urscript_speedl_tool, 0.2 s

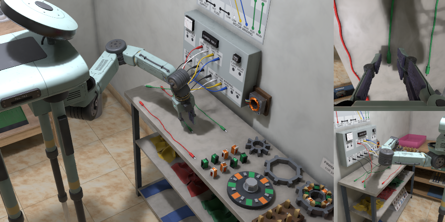R 105 1177 1416, 19 98 10, 88 -21 43, 35. Base. Camera 1223, 1 62 78, 100 -1 0

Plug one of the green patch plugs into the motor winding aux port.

speedl(in_tool([-0.006, -0.001, 0.063, 0.00, 0.00, -0.02]), a=5)
rq_move(216)
set_base([0.000, 0.000, 0.00])
